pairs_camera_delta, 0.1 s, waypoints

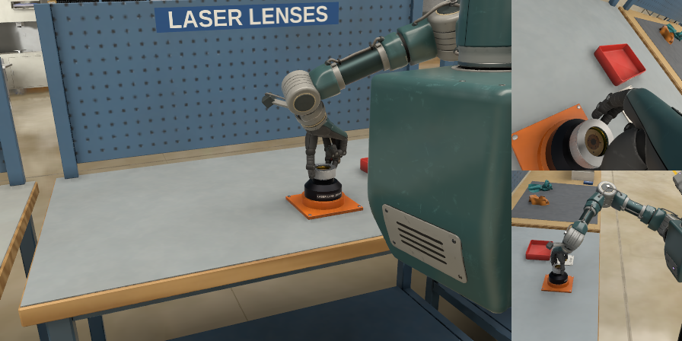R 157 -6 1092, 4 95 32, 65 -27 71, 66, tips 15 6 124, 24 88 125, 6 87 125, -10 40 66, -21 39 60. Base. Camera 432, -4 -95 -31

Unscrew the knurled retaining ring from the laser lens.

position x=-1 y=+0 z=+0 rotation rx=+1.2 ry=+28.5 rz=+9.2 grip=+1 thumb thumb_x=+1 thumb_y=-1 thumb_z=+0 index index_x=+0 index_y=+0 index_z=+0 middle middle_x=-1 middle_y=+0 middle_z=+0 ring ring_x=+0 ring_y=+0 ring_z=+0 little little_x=+0 little_y=+0 little_z=+0 | base forward=+0 left=+0 turn_left=+0.0
